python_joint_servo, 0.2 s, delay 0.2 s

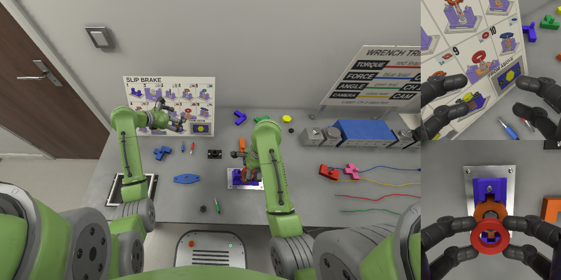R joints -9 -42 79 75 58 -145 67, 391 -147 108, 1 0 -100, 100 1 1, 27, tips 19 -22 129, 18 20 130, -18 20 130, -18 -22 130. L joints 15 -1 28 92 71 -102 76, 606 170 169, 59 -50 -63, -64 -77 0, 52, tips 18 34 134, 18 -34 133, -18 -33 133, -18 34 134. Torso joints 731. Base. Head 2 57. Camera 102 3 764, 55 2 -84, 4 -100 0
right.servo_j([-0.158, -0.742, 1.381, 1.313, 1.015, -2.536, 1.164])
right.gripper.move(0.027)
right.move_thumb(0.019, -0.022, 0.129)
right.move_index(0.018, 0.020, 0.130)
right.move_middle(-0.018, 0.020, 0.130)
right.move_ring(-0.018, -0.022, 0.130)
left.servo_j([0.255, -0.023, 0.484, 1.611, 1.243, -1.786, 1.324])
left.gripper.move(0.052)
left.move_thumb(0.018, 0.034, 0.134)
left.move_index(0.018, -0.034, 0.133)
left.move_middle(-0.018, -0.033, 0.133)
left.move_ring(-0.018, 0.034, 0.134)
torso.move(0.731)
base.move(0.000, 0.000, 0.000)
head.move(0.035, 0.991)

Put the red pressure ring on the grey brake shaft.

right.servo_j([-0.170, -0.708, 1.311, 1.312, 0.963, -2.480, 1.130])
right.gripper.move(0.012)
right.move_thumb(0.019, -0.021, 0.129)
right.move_index(0.018, 0.018, 0.129)
right.move_middle(-0.018, 0.017, 0.128)
right.move_ring(-0.018, -0.017, 0.128)
left.servo_j([0.255, -0.024, 0.484, 1.611, 1.243, -1.786, 1.324])
left.move_thumb(0.018, 0.034, 0.133)
left.move_index(0.018, -0.034, 0.134)
left.move_middle(-0.018, -0.034, 0.134)
